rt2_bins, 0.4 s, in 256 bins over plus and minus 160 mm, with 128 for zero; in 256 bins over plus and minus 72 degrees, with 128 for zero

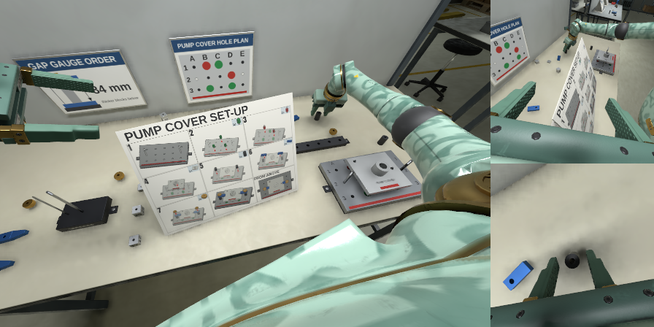R 560 -595 888, 31 -16 -94, -47 -88 -1, 44. L 469 89 1199, 5 -90 -44, -100 -1 -9, 110. Base. Camera 124 -32 1389, 53 -26 -80, -44 -90 0

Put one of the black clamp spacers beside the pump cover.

0 128 128 127 128 128 128 246 128 128 128 128 128 128 0 128 128 128
